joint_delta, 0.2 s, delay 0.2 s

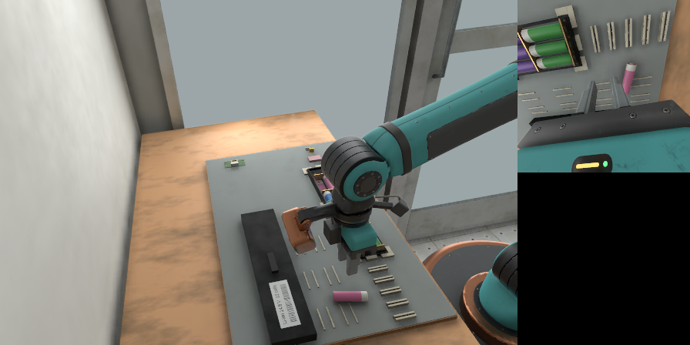R joints 13 -1 106 0 77 3, 612 -129 61, -4 1 -100, 27 96 0, 27. Camera 993 235 648, -39 -71 -58, -86 51 -6

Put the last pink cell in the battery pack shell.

R454509495501472689500
